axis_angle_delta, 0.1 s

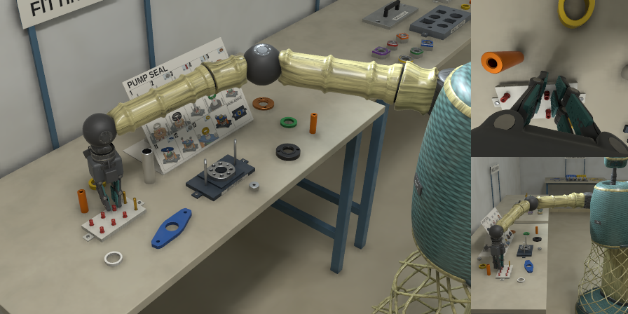R 993 -134 36, 0 0 -100, -86 -50 0, 18. Base. Camera 632 1157 1112, 1 -81 -58, -100 -1 0

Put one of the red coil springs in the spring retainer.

position: 0.0 0.0 0.0; rotation: 0.06 0.16 -0.98 0.1; gripper: 0.9
base: 0.0 0.0 0.0
